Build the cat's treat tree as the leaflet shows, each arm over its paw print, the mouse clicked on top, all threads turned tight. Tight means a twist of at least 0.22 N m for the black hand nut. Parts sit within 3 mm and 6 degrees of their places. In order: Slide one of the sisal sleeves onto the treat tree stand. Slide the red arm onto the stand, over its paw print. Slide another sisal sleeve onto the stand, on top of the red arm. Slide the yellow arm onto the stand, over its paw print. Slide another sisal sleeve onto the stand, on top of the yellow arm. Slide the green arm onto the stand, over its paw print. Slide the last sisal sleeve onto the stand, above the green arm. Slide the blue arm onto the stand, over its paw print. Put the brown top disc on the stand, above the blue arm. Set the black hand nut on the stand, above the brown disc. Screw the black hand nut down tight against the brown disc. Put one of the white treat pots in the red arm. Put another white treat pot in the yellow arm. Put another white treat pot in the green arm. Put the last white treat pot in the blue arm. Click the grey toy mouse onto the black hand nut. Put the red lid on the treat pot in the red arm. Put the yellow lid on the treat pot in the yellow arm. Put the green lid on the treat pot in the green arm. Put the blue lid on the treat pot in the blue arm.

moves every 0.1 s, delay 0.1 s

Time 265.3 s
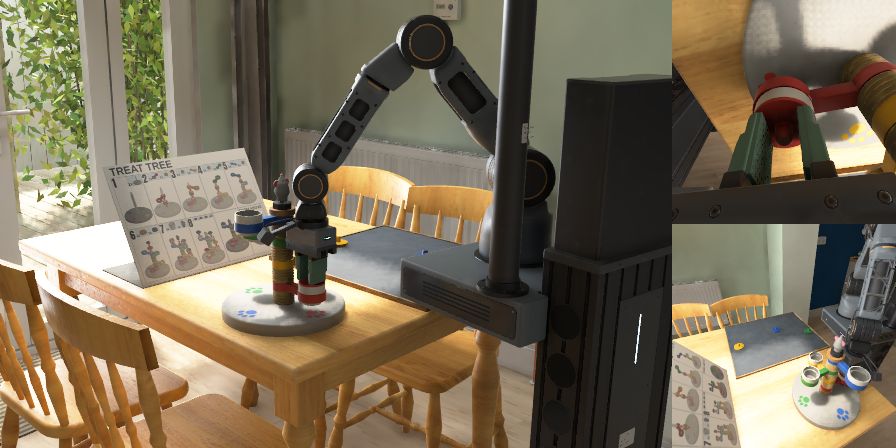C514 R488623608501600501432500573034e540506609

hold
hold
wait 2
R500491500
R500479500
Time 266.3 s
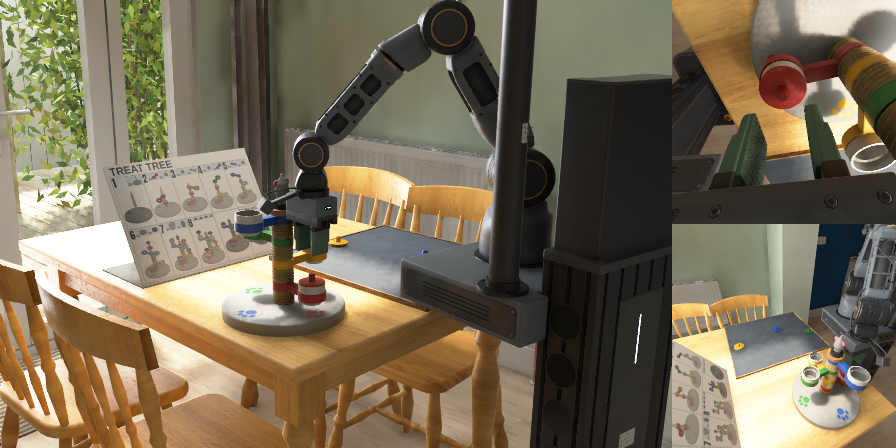C514 R488602609500600501434499575036e554497609

R506442513499508501500
R509446520499510501500
R514460530499512501500
R518475538498513501500
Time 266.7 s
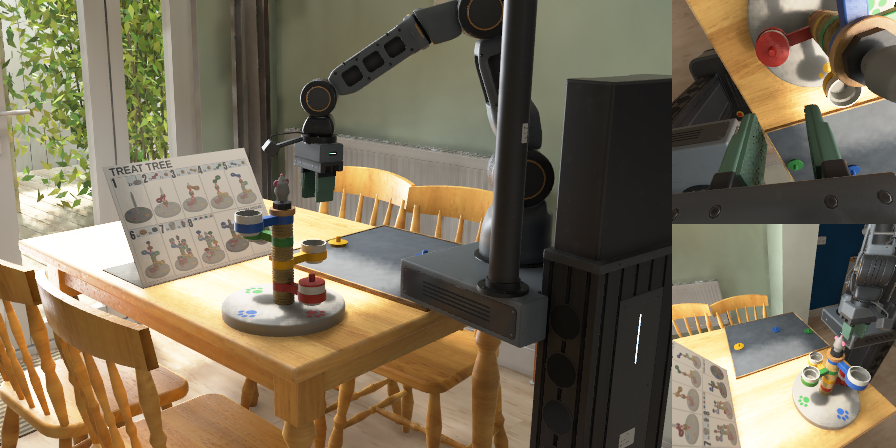C514 R493579618497600499446499584036e570492611

R521495545498514502500
R523512550499515502500
R523520551499516502500
R523524552500516503500
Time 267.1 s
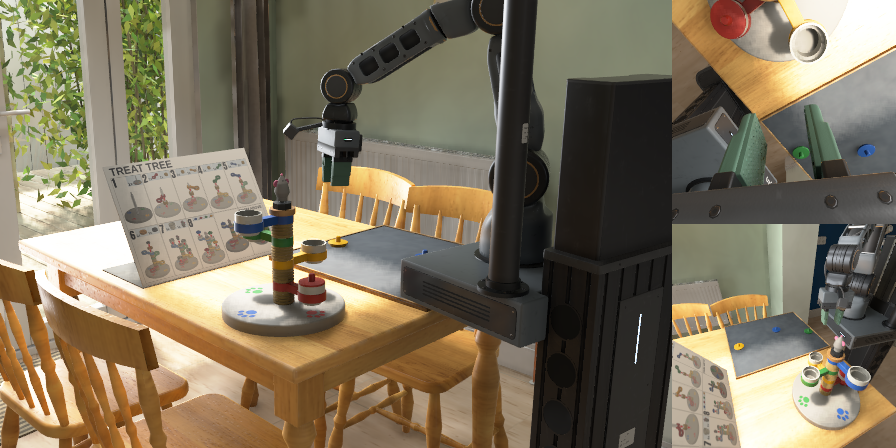C514 R501580636494600497464500593036e575491613

R521525552500516503500
R518525553500516503500
R514526554500516503500
R512526556501516503500
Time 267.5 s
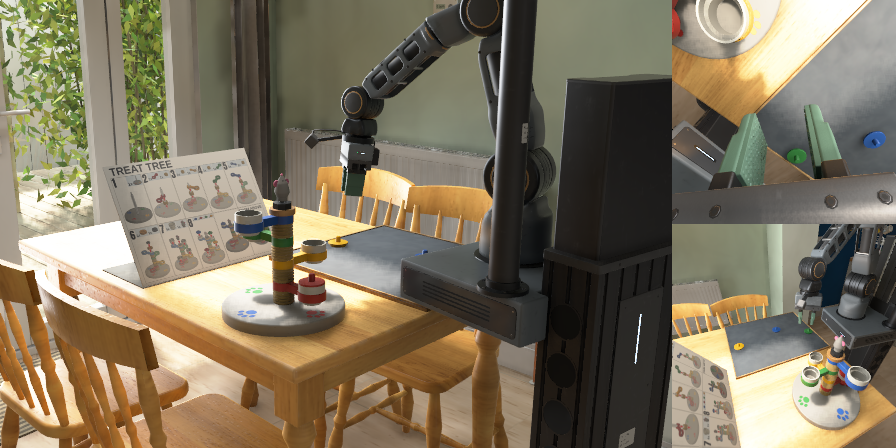C514 R510592662488599498490500600036e571493622

R508526556501516503500
R504526556501516503500
R500526556501516503500
R498526557501516503500
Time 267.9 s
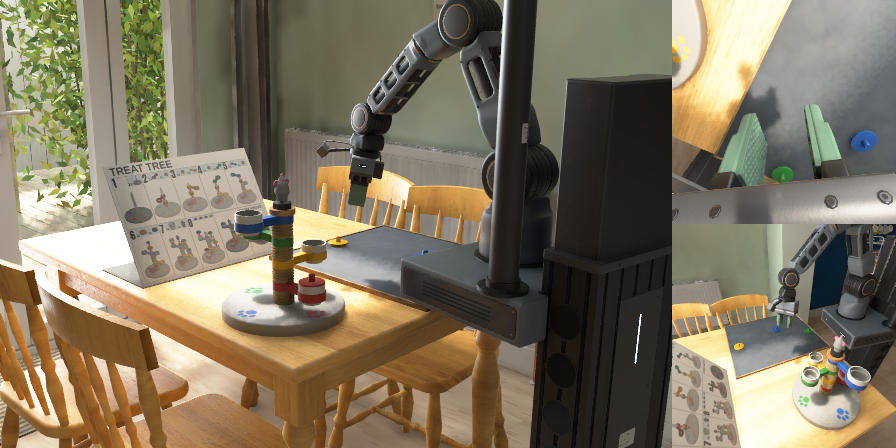C514 R512603687483599502515500599036e564499637

R494525557501515503500
R491525556502515503500
R488525556502514503500
R486525555502512503500
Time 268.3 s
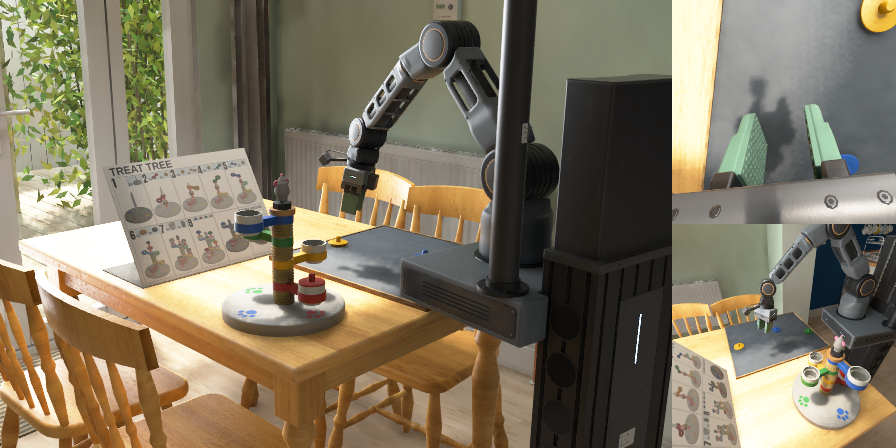C514 R508614712480598507536500593036e557512654

R486525555502510502500
R486525555501508501500
R487526551501506501500
R489525545501504501500
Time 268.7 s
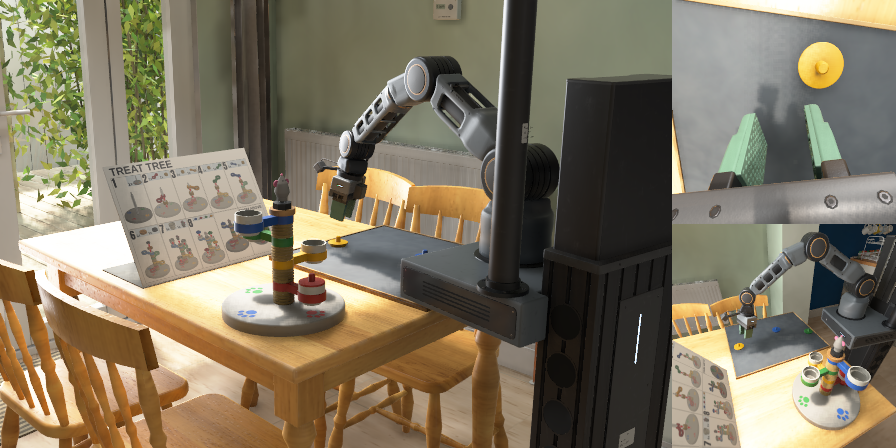C514 R502624735480597511547500588036e551532668

R492521531
R495517518
R498510508
hold
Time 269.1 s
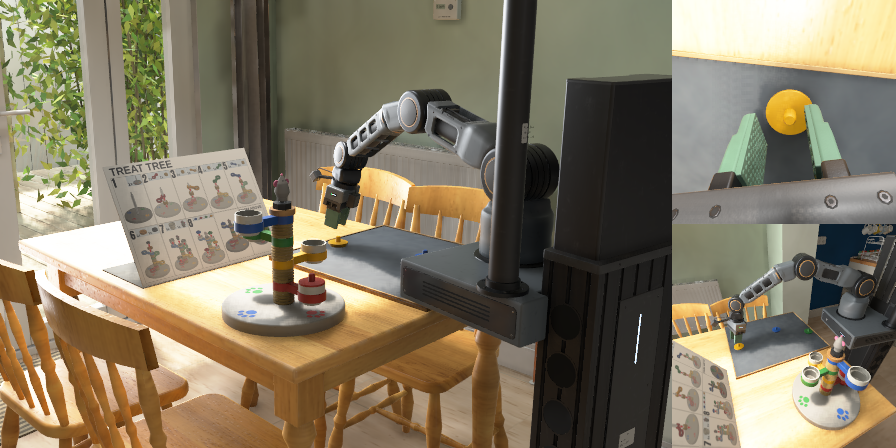C514 R499631744479597511549500587036e550546673

hold
hold
R500510500
R500518500
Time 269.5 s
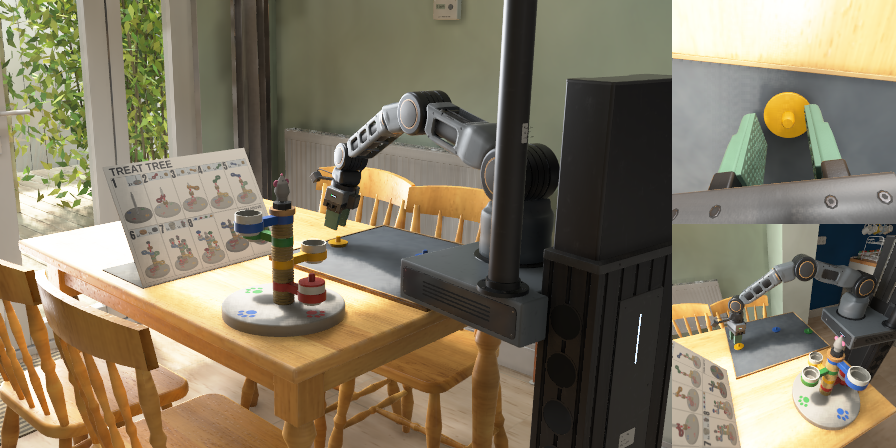C514 R500633744479597512549500587036e550547674

R500521500
R500518501
R501511500
hold
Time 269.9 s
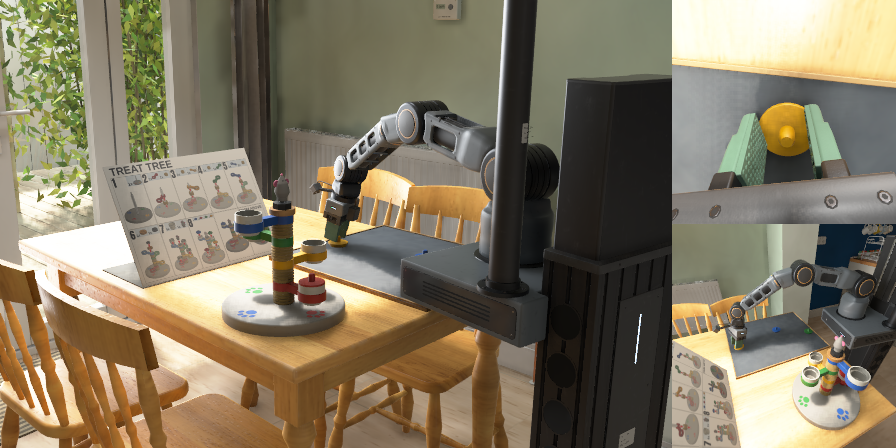C514 R500641745479597512549500587036e549552675

R500499500
R500500500501500500470
R500500500
R500500500500500500500
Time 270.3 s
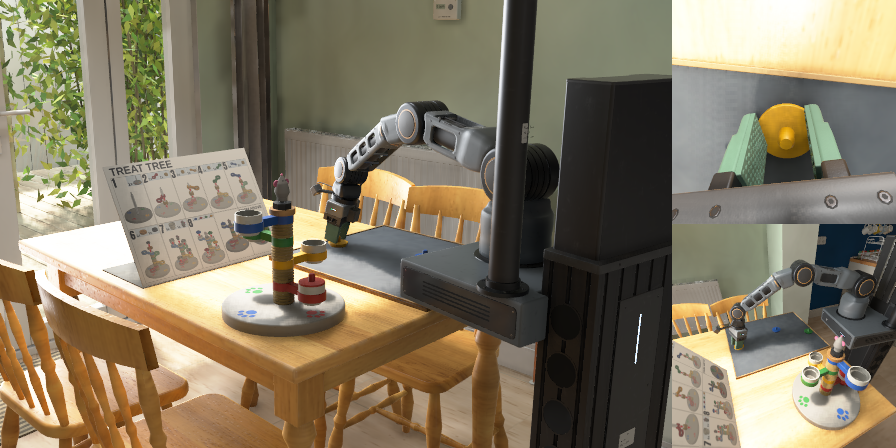C514 R500640745479597513549499587036e549551675

R500500500
hold
hold
hold
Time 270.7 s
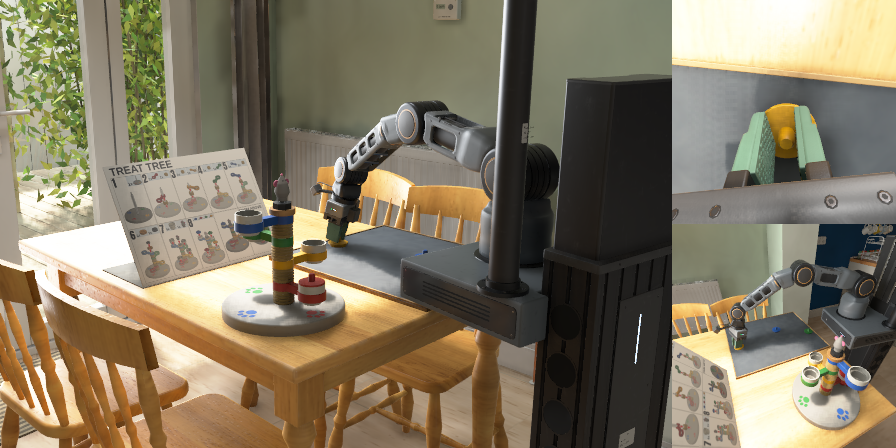C514 R500640745479597512549499587014e549552675

hold
hold
hold
R500490499
R499478497
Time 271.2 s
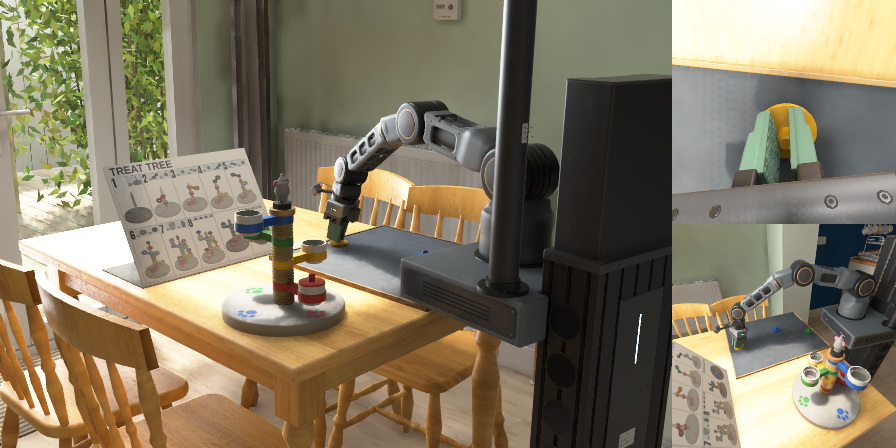C514 R500639744479597512549499587013e549550674

R498466485500499500500
R496460471500497500500
R494462457500494500500
R492472446499491500500
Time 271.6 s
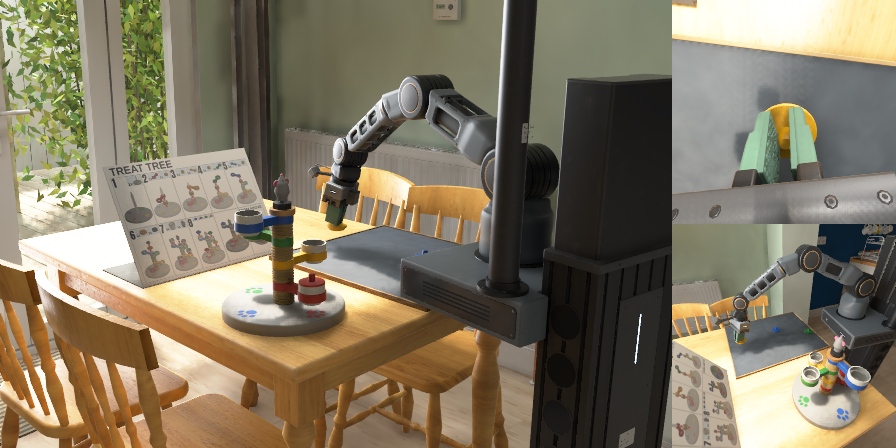C514 R498623733478597512545499590013e550531666

R491480440499488500500
R491484438499487499500
R491486437499486499500
R491487437499486500500
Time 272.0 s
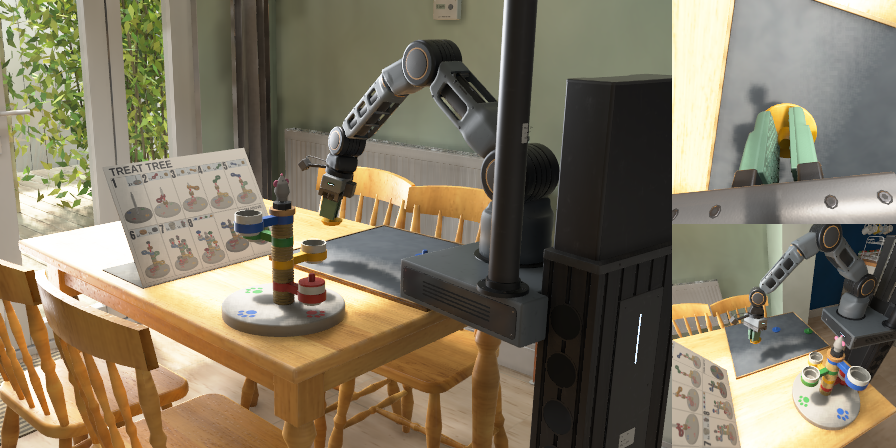C514 R494615706477597507527499596013e551515652

R492488438499486500500
R492488437499486500500
R491487437499487500500
R491487437500487500500
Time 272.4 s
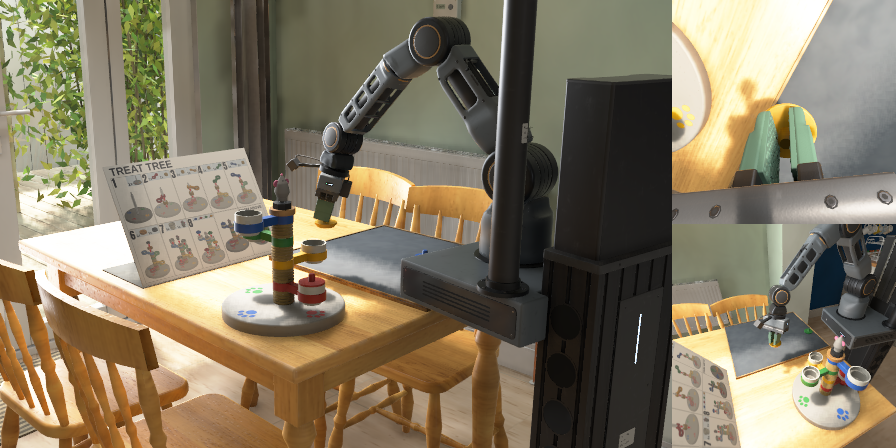C514 R491609678476597502506499600013e553504638

R491488438500488500500
R491488438499489500500
R492489440499492500500
R493492445499495500500
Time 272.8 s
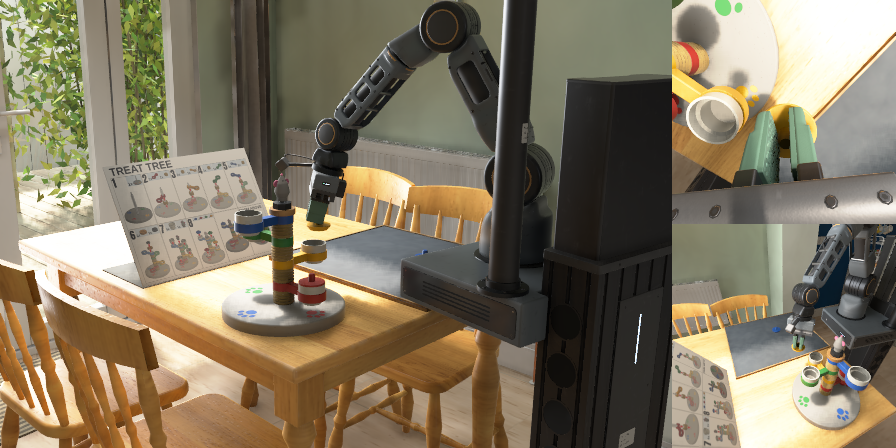C514 R487604651476597499491499600013e556498625

R494498460499497500500
R496503476
R498504489
hold
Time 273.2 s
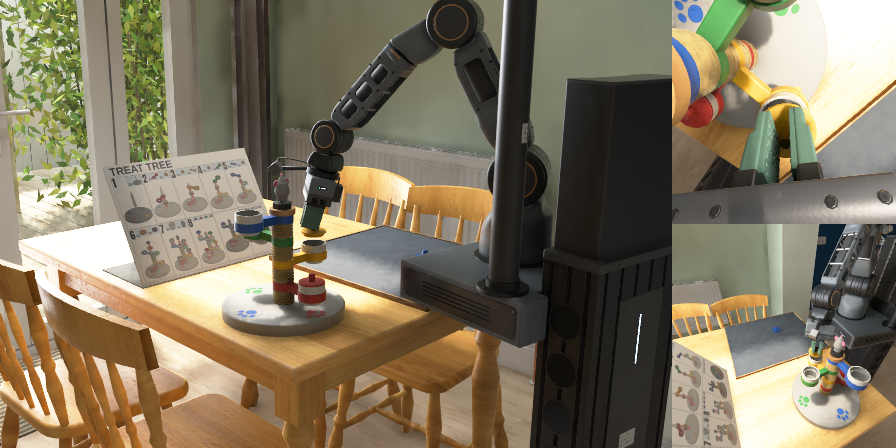C514 R486604639476597498488499599013e556497620

hold
hold
R501507500500500499500
R501513500501500499500
R500513500
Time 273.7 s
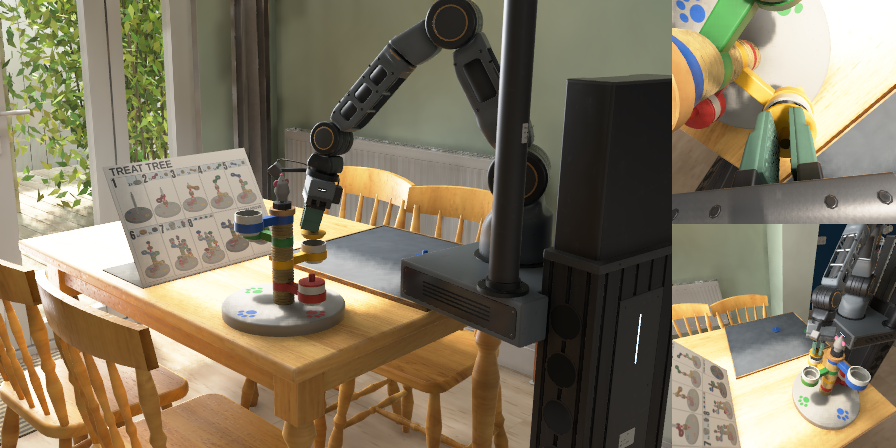C514 R486607639476597498488499599013e554498621

R500509500500500500523
R500504500
hold
hold
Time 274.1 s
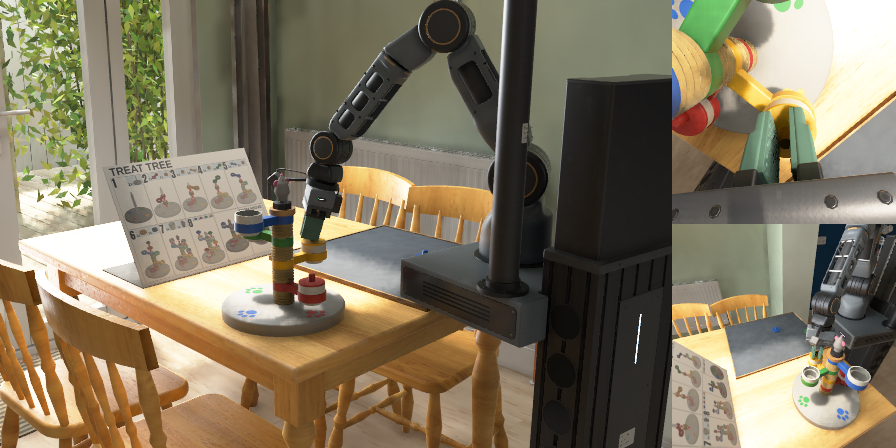C514 R486610639476597498488499599013e553499621

hold
hold
hold
hold
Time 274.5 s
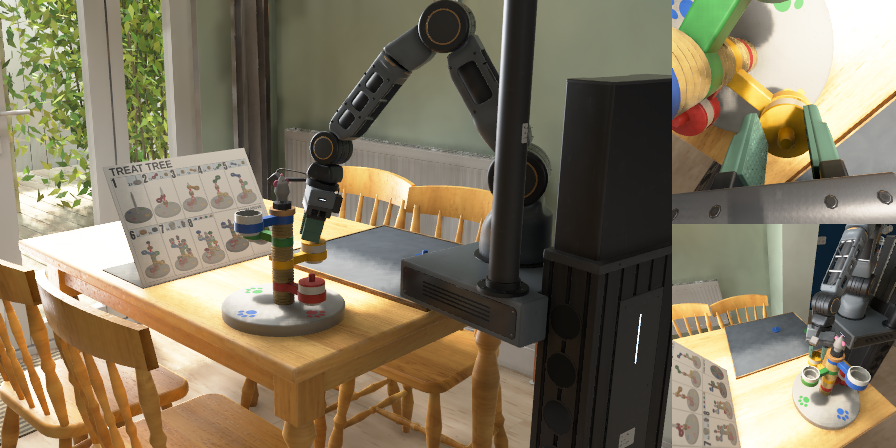C514 R486610639476597498488499599036e553499621

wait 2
R500491500
R503482501
R513482503500499500500
R526488507500496500500
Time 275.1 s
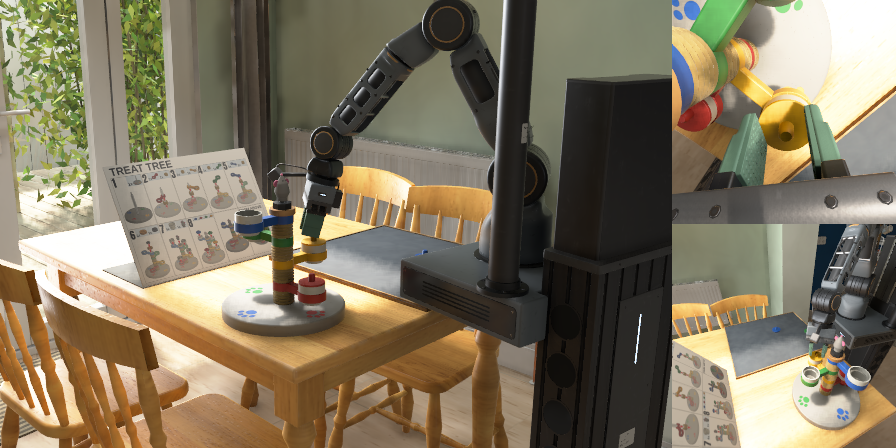C514 R487605639476597498488499599036e558497620

R540499511500489502500
R549508512499482503500
R548513511499476503500
R545514510499472503500
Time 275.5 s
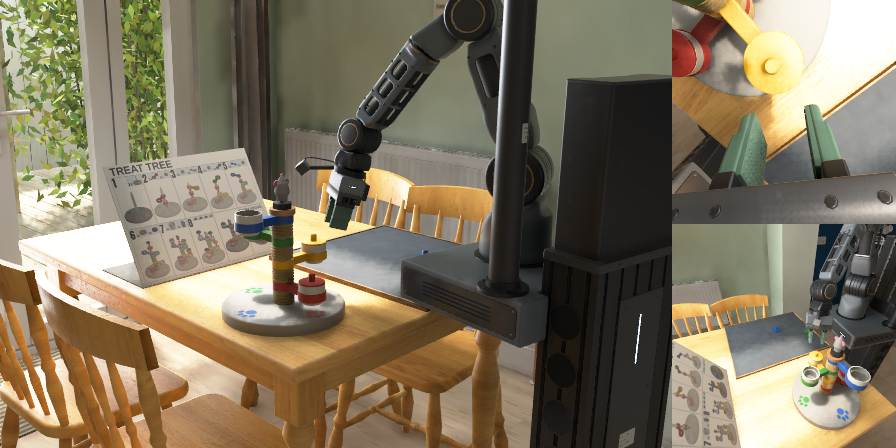C514 R503605643474596493473499596036e566494620

R545515510498470503500
R550517512497466503500
R555520512496463503500
R558521512495461503500
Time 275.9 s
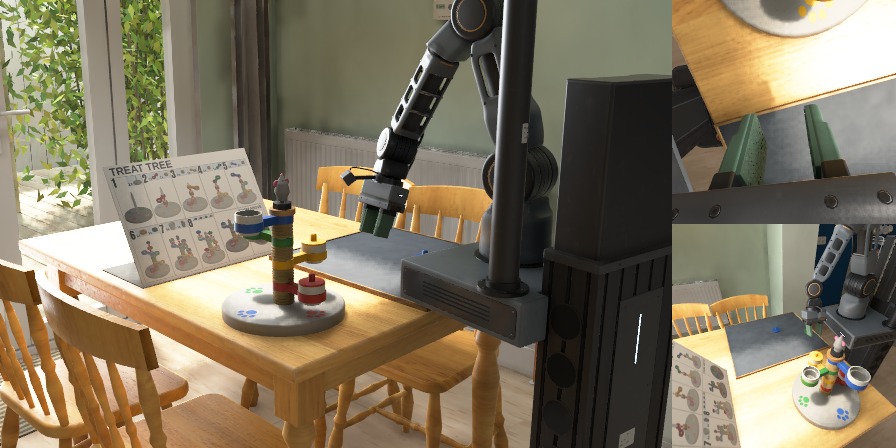C514 R527612649477594476427500568036e571494629

R559520513495461502500
R560520513496463501500
R558520513496467500500
R554521513497475499500
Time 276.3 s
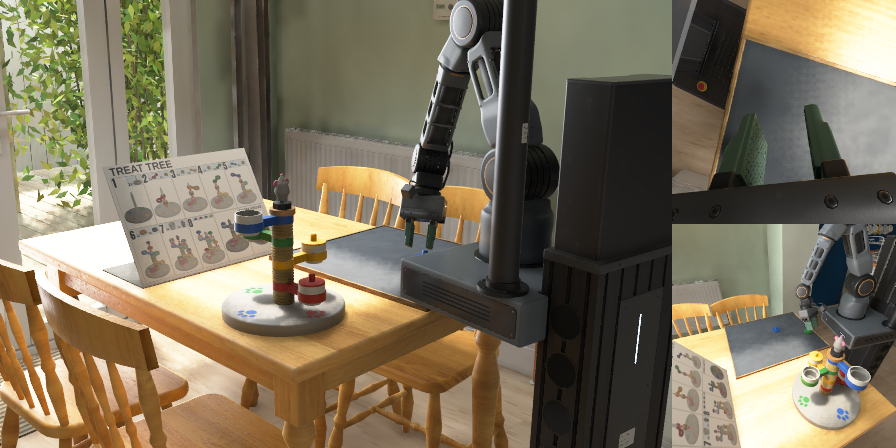C514 R553621654491591459402499519036e573499644

R546521512498485499500
R532518509499493499500
R518513506
R507507503
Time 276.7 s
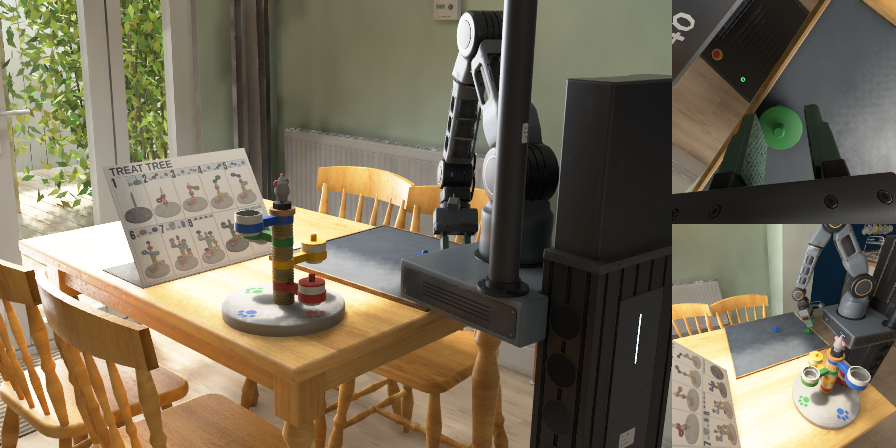C514 R570629658499589455400499500036e578505654

R501502501501499499500
R500501500
hold
R500503500
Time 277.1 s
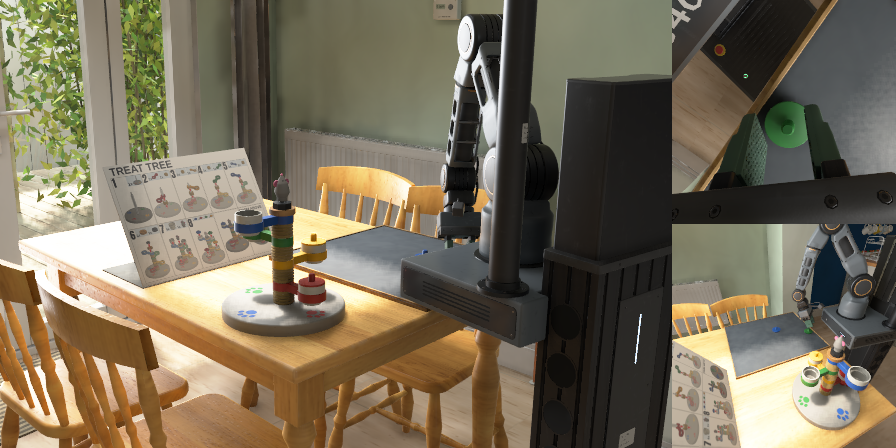C514 R571630659500590456400499499036e578505654

R500510500
R500517500
R500519500
R500517501
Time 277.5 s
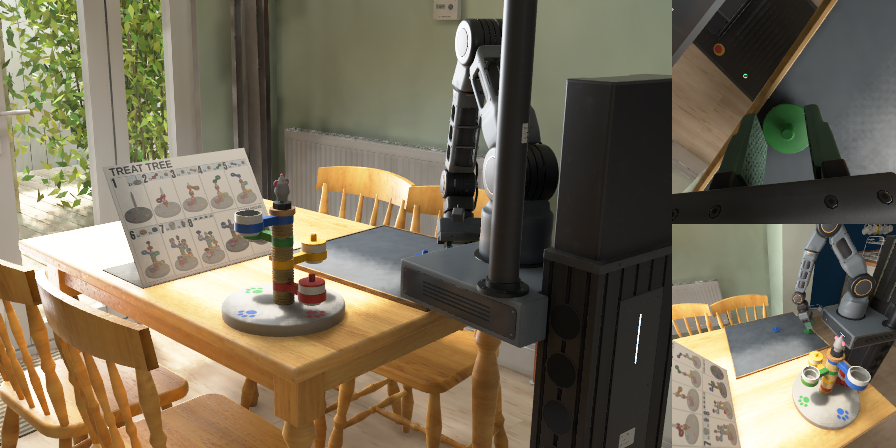C514 R571635659500590455400500499036e576510660

R500509500
R500502500
hold
R500500500500500500470
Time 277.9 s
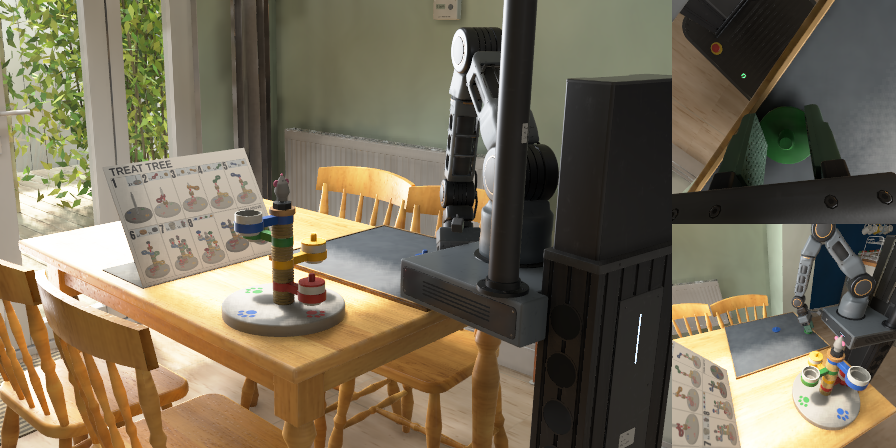C514 R571639659500590456400500499036e576512662

hold
hold
hold
hold
hold
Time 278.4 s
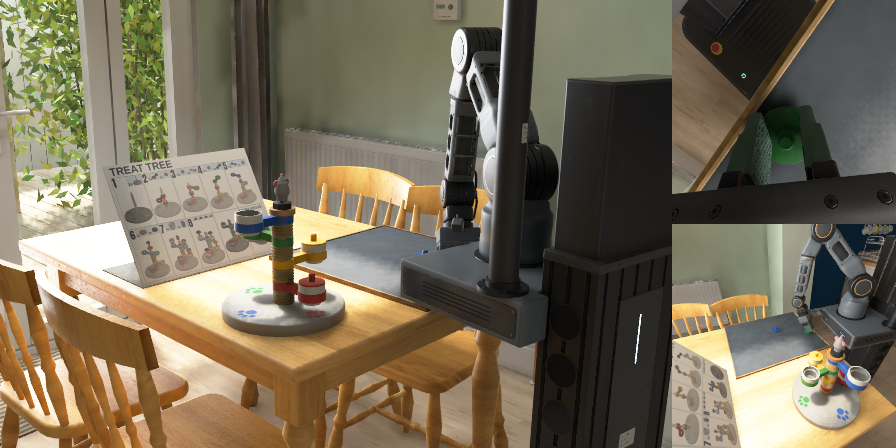C514 R571639659500590455400500499018e576512662

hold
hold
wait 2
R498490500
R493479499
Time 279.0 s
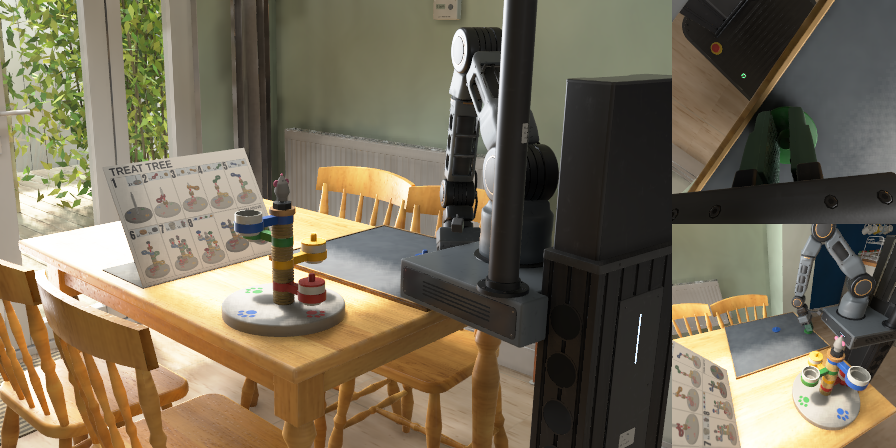C514 R571638659500590455400500499012e576510660

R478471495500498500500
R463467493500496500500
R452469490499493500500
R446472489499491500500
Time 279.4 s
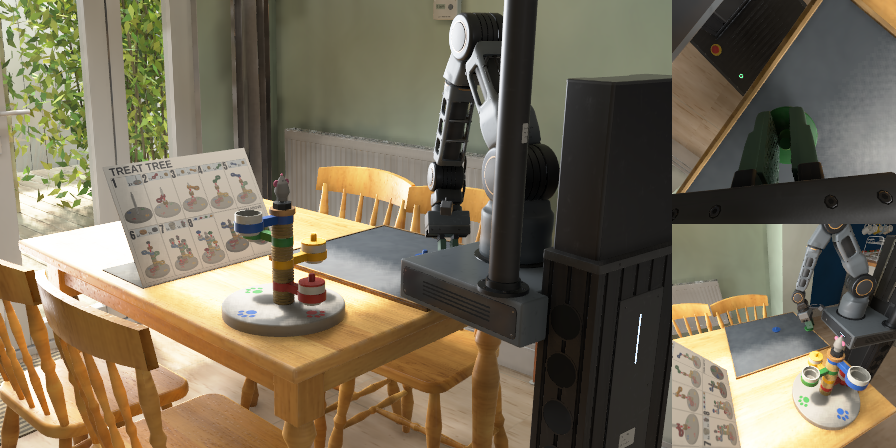C514 R559625656503590456400500494014e570502646

R444474489499488500500
R443475489499485501500
R443476489499484501500
R443477489500484501500
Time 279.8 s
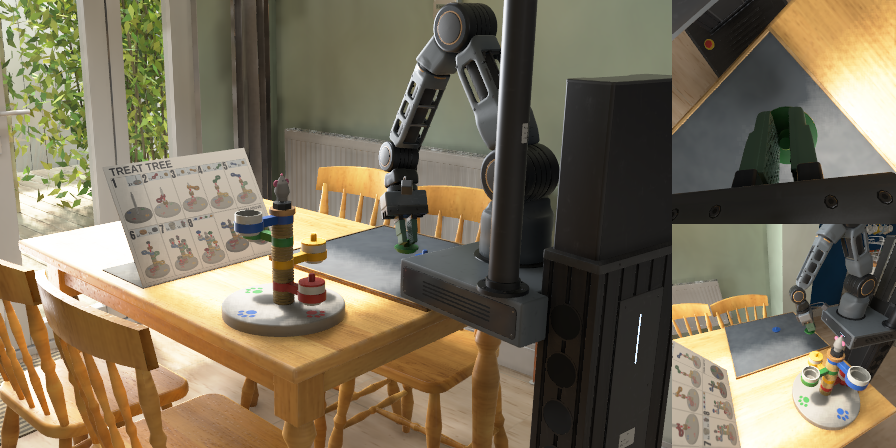C514 R537615652511590457403501477013e563500638

R443477489500484501500
R443476490499485500500
R443476490499484500500
R442477490500484500500
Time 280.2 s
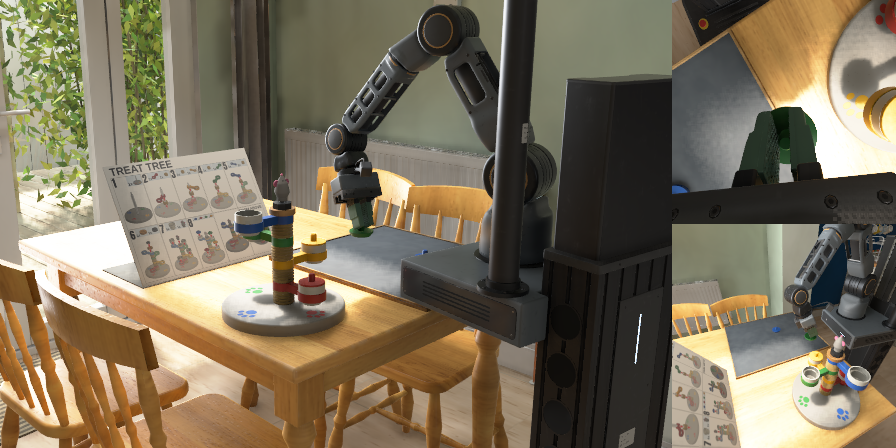C514 R509603647522590461413501451013e551503632

R442477489500484500500
R443477490499485501500
R443478490499487501500
R443479490500489500500
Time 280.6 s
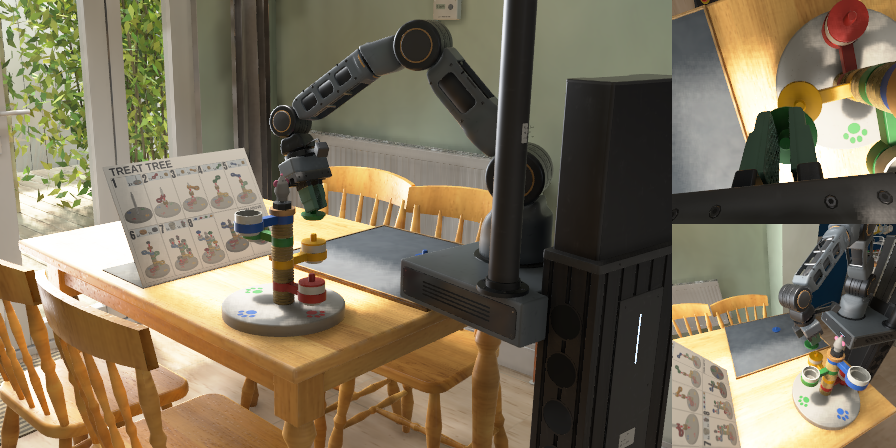C514 R484592642530589467427500432013e537512629

R446487490500492500500
R453497491500496501500
R469507495500498501500
R485514498
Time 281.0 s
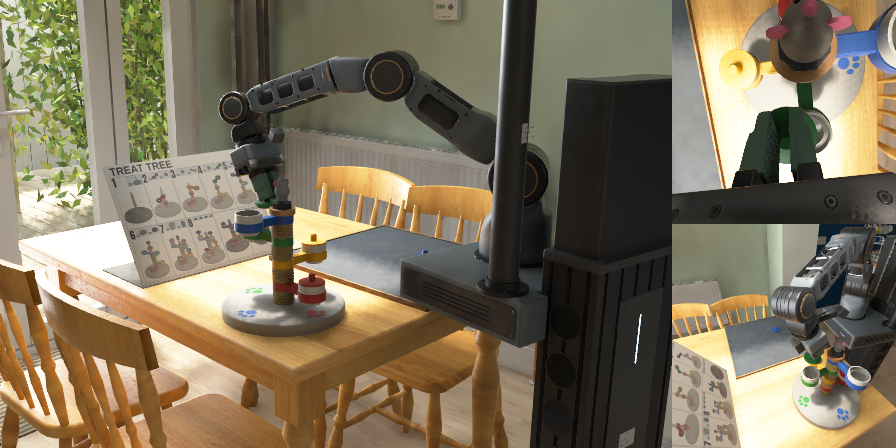C514 R462588638534590471434500425013e524528628

R495511499
R499504500
hold
hold
